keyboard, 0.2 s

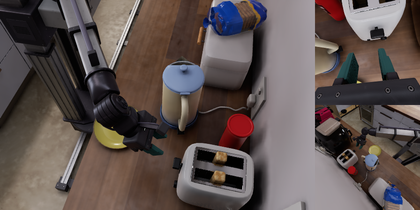R -1 686 299, 62 78 -14, -22 0 -98, 42. Base. Camera 878, 0 85 53, 100 0 0

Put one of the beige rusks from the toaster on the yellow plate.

> d44 r2 s9 l1
